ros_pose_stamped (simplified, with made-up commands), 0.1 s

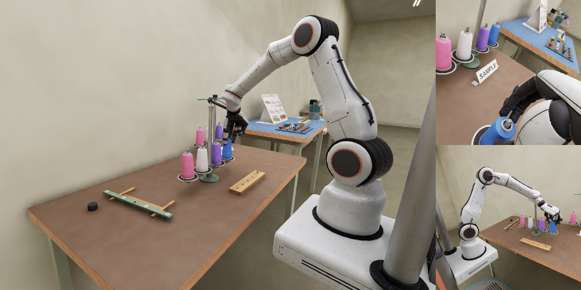R 691 -271 169, 20 3 -98, 26 -97 2, 40, tips 21 33 177, 34 95 179, 9 95 178, -14 61 79, -31 59 72. Base. Camera -11 640 458, 62 -73 -27, -76 -65 3
pose: {position: {x: 0.6908, y: -0.2707, z: 0.1694}, orientation: {x: -0.986, y: -0.131, z: -0.099, w: 0.001}}
gripper: {position: 0.0403}
thumb: {thumb_x: 0.0214, thumb_y: 0.0335, thumb_z: 0.1769}
index: {index_x: 0.0341, index_y: 0.0953, index_z: 0.1787}
middle: {middle_x: 0.0092, middle_y: 0.0948, middle_z: 0.1778}
ring: {ring_x: -0.0142, ring_y: 0.0608, ring_z: 0.0794}
little: {little_x: -0.0312, little_y: 0.0594, little_z: 0.0721}
base: {forward: 0.0000, left: 0.0000, turn_left: 0.000}

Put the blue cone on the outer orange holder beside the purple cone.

pose: {position: {x: 0.6905, y: -0.2699, z: 0.1855}, orientation: {x: -0.986, y: -0.131, z: -0.099, w: 0.001}}
gripper: {position: 0.0530}
thumb: {thumb_x: 0.0214, thumb_y: 0.0265, thumb_z: 0.1769}
index: {index_x: 0.0341, index_y: 0.1053, index_z: 0.1787}
middle: {middle_x: 0.0092, middle_y: 0.1038, middle_z: 0.1778}
ring: {ring_x: -0.0142, ring_y: 0.0588, ring_z: 0.0844}
little: {little_x: -0.0302, little_y: 0.0574, little_z: 0.0762}
base: {forward: 0.0001, left: 0.0001, turn_left: 0.000}
